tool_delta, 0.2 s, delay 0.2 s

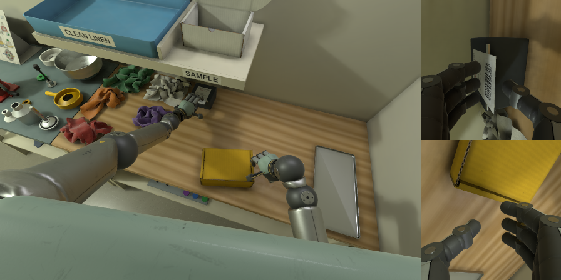R 201 702 298, -5 91 41, -44 -39 81, 25, tips 0 -22 145, 23 21 146, 0 21 146, -23 21 147. L -68 758 685, 45 37 82, -17 93 -33, 26, tips 0 23 145, 23 -21 146, 0 -21 147, -23 -21 147. Base. Head 8 59. Camera 838, 0 86 51, 100 0 0

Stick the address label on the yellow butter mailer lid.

R500500500500500500501t500500500i500500500m500500500r500500500 L500500502500500500501t500500500i500500500m500500500r500500500 B500500500
